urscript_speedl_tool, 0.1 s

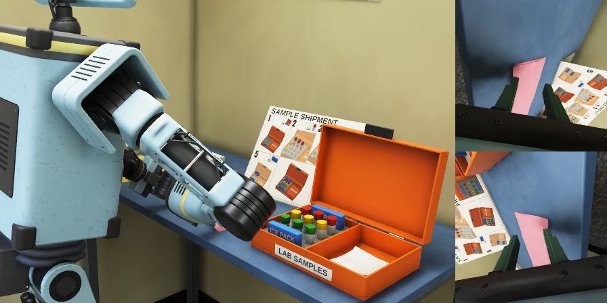R -23 584 1370, 51 61 61, -46 79 -40, 42. L -164 581 1543, 67 60 43, 46 -79 40, 42. Base. Camera 636, 1 28 96, 100 -2 0

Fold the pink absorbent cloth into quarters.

speedl(in_tool([-0.024, -0.041, -0.013, -0.15, -0.04, 0.47]), a=5) # right
rq_move(158) # right
speedl(in_tool([-0.003, 0.063, 0.015, 0.39, -0.11, 0.37]), a=5) # left
rq_move(157) # left
set_base([0.000, 0.000, 0.00])
